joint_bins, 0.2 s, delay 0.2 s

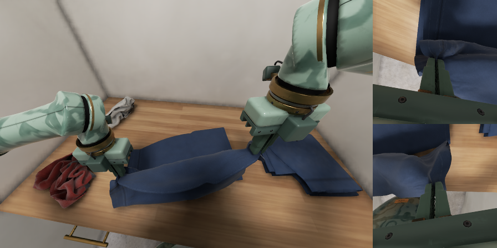R joints 114 45 -75 132 161 -126 129, 327 -161 1080, -4 -1 -100, 13 -99 0, 4. L joints 81 53 -69 138 139 -128 132, 326 197 953, -10 -1 -99, 4 -100 1, 3. Torso joints 279. Base. Head 0 46. Camera 171 0 1315, 70 0 -72, 0 -100 0

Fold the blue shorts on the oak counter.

128 128 128 128 128 128 128 4 128 128 128 128 128 128 128 1 128 128 128 128 128 128
